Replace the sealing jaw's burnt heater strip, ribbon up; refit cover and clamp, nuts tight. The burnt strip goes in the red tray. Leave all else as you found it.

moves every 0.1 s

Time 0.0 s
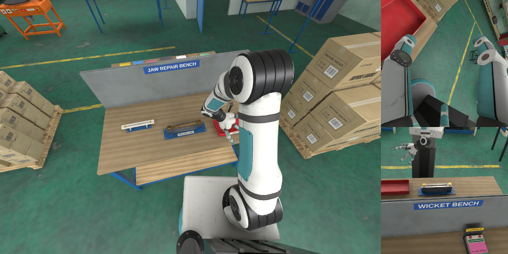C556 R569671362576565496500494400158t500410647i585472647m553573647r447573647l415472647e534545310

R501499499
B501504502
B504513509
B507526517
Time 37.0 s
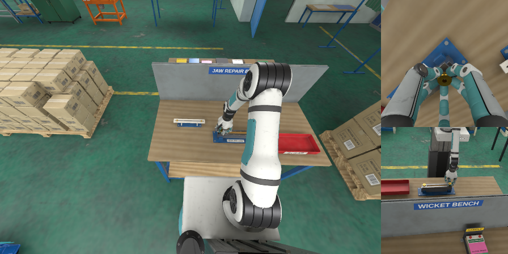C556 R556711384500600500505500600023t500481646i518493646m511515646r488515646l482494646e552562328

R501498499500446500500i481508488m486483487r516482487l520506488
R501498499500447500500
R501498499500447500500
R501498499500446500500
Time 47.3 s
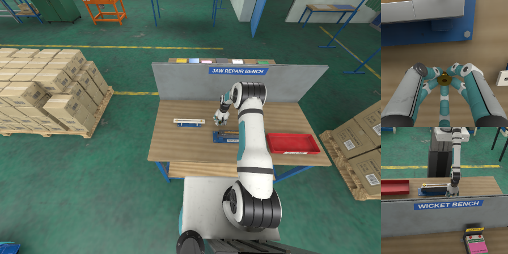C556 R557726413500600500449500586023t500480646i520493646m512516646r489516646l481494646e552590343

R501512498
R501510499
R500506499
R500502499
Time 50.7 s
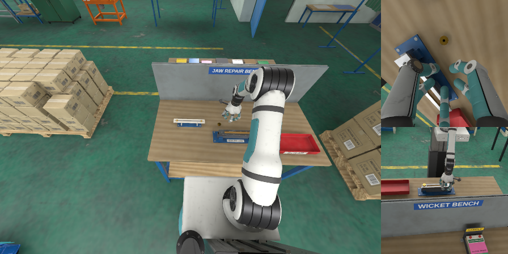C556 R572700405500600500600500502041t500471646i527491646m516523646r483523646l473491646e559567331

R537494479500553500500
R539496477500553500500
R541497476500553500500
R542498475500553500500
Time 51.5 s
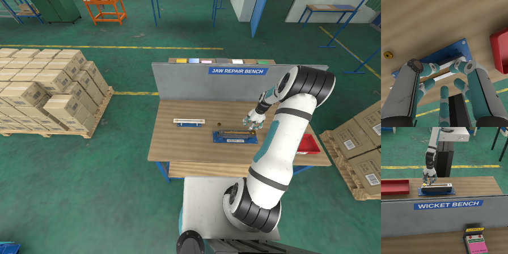C556 R605698387499600500509500400041t500471646i527491646m516523646r483523646l473491646e576562322

R522499486500527499500
R514499490500518500500
R509500494500511500500
R504499497500505500500
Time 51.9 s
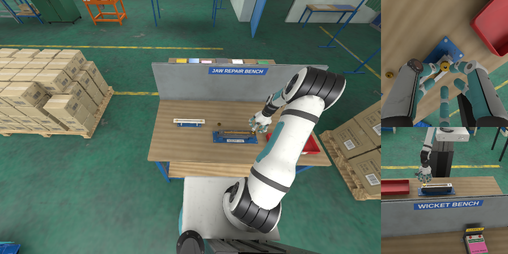C556 R613698383499600501479500402041t500471646i527491646m516523646r483523646l473491646e579562320

hold
R499499499
hold
hold
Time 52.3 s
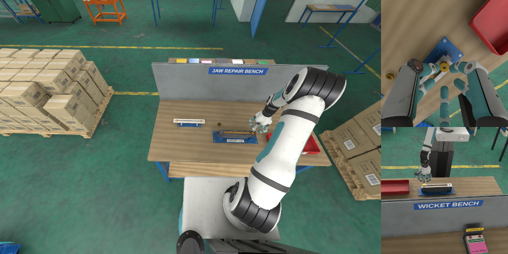C556 R613698383500600500478500402041t500471646i527491646m516523646r483523646l473491646e580562320

hold
hold
R499499499
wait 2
R500505499500501500500
R500512499
R500517499500501500500
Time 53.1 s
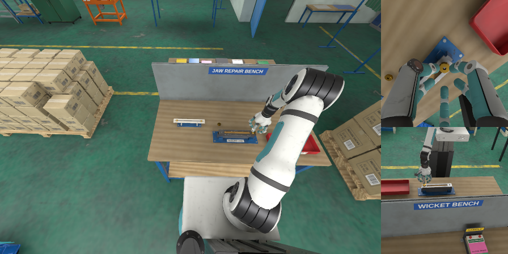C556 R613701383500600500477500403041t500471646i527491646m516523646r483523646l473491646e580564321

R500518499
R500518499
R500516499
R500514499
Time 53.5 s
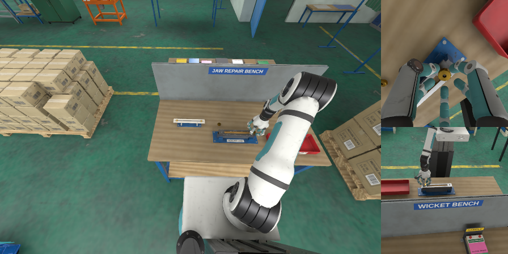C556 R613709383500600500477500403041t500471646i527491646m516523646r483523646l473491646e582568324

R500510499
R499505499
R499501499
hold
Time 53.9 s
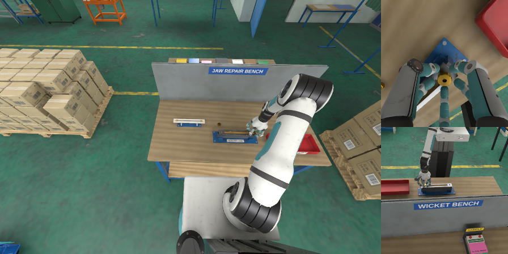C556 R613712383500600500477500403041t500471646i527491646m516523646r483523646l473491646e582570325

hold
Ri499500500m500499500r501499500l501501500
R500499499500499500500t500504500i495501500m498497500r503496500l505502500
R500499499500498500500t500507500i492502500m496494500r505494500l508503500
R500499499500498500500t500510500i490503500m494492500r506492500l510503500
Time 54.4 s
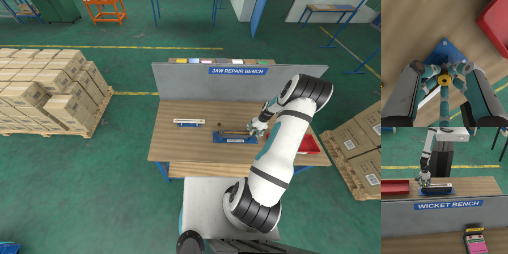C556 R613712383500600500478500402032t500476646i522493647m514520646r486519647l478493647e582570325

R500499499500497500500t500504500i495502500m497497500r503496500l505501500
R500499499500495500500t500504500i498501500m497496500r500499500l504501500
R500499499500487500500t500503498i493502496m497495497r504494496l507502496
R500499499500477500500t500511494i482506490m490486491r512485490l518506490
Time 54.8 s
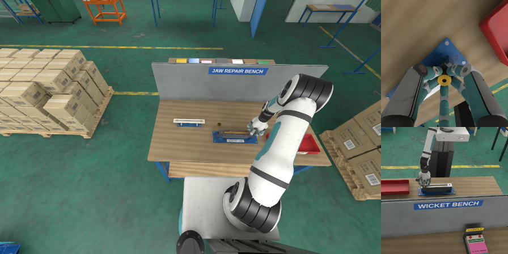C556 R613712383500600500492500400025t500479646i519494647m511516646r487517647l481493647e582570325

R500499499500464500500t500518489i473508482m485478483r518477482l527510482
R500498499501454500500t500519489i472509481m484477482r519476481l528510480
R500498499501449500500m485478482
R500498499500448500500r518477481
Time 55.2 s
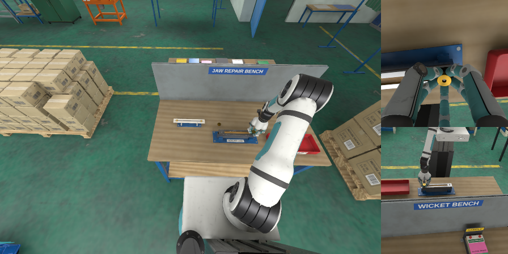C556 R613712383500600500556500417022t500480645i518493646m511515645r488516646l482494646e582570325

R500498499500447499500
R500498499501447500500m485479483r517477481
R500498499500447500500
R500498499500448500500
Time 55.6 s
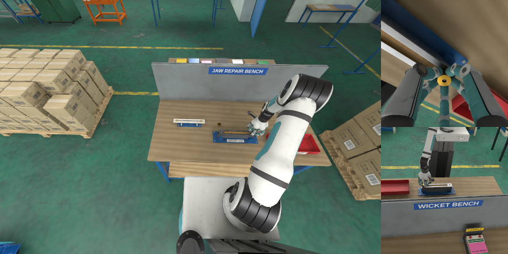C556 R613712383500600500598500480022t500481645i518493646m511515645r488516646l482494646e582570325

R500498499500448500500
R500498499500447500500
R500498499500447500500
R500498499500448500500
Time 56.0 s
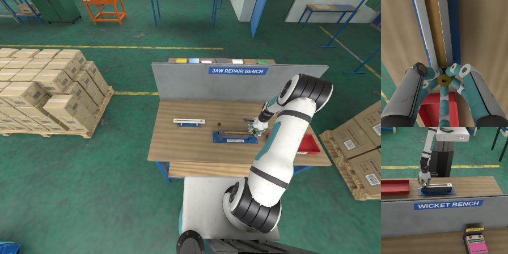C556 R613712383500600500584500554022t500480645i518493646m511515645r488516646l482494646e582570325

R500498499500448500500
R500498499500447500500
R500498499500447500500
R500498499500448500500
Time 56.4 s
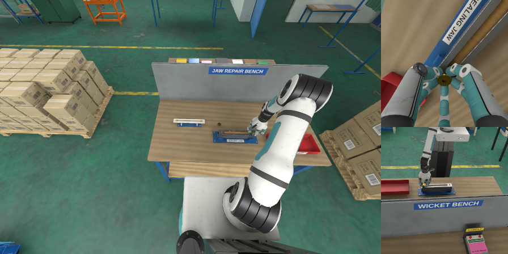C556 R613712383500600500523500597022t500481645i518493646m511515645r488516646l482494646e582570325

R500498499500448500500
R500498499500447500500
R500498499500447500500
R500498499500448500500
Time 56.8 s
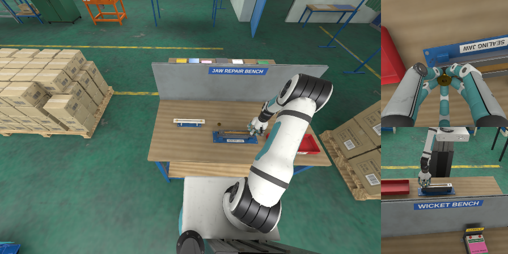C556 R613712383500600500449500586022t500481645i518493646m511515645r488516646l482494646e582570325

R500498499500448500500
R500498499500447500500i474511481
R500498499500447500500
R500498499500448500500
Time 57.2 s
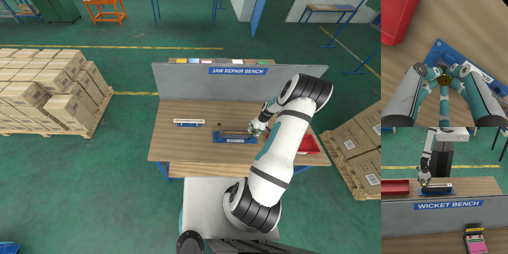C556 R613712383500600500404500526022t500481645i518494646m511515645r488516646l482494646e582570325

R500498499500448500500
R500498499500447500500
R500498499500447500500
R500498499500448500500
